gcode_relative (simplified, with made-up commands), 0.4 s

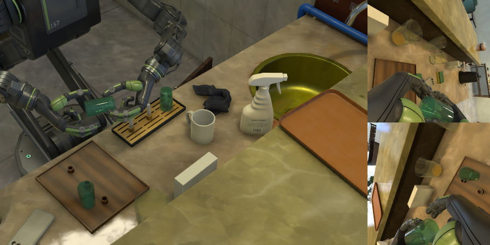R 525 -233 245, 41 91 0, 65 -30 -70, 71, tips 15 4 125, 23 90 126, 7 89 126, -10 41 66, -21 40 59. L 544 -185 246, -42 -91 0, -73 34 60, 32, tips 15 -23 124, 24 -70 125, 6 -70 125, -10 -43 56, -22 -42 51. Base. Camera 1336 -747 1153, -48 51 -71, 71 70 2

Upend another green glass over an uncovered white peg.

T1 G91 G1 X-10.9 Y-32.2 Z-3.1 A-2.4 B-0.1 C1.5 S71.4
T1 M100 (little) 0.4 -1.0 1.5
T2 G91 G1 X3.5 Y20.3 Z-2.7 A2.3 B-2.1 C-1.0 S17.5
